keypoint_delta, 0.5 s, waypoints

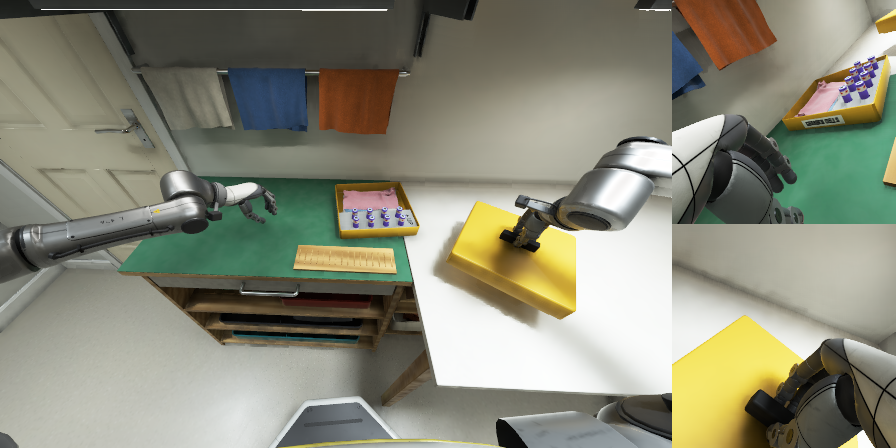R 461 430 368, 0 100 0, 57 0 82, 12, tips 16 37 133, 25 66 135, 6 66 135, -12 65 132. L -214 474 504, 26 96 14, -62 28 -73, 24, tips 15 -31 135, 25 -70 136, 6 -71 135, -11 -71 132. Base. Head -4 45. Camera 566, 0 71 70, 100 0 0

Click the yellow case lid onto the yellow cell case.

R342474619504500517502499485t500529487i497483494m500492497r500494497 L499500500498502498504500504t500500500i500500500m500500501 B500500500
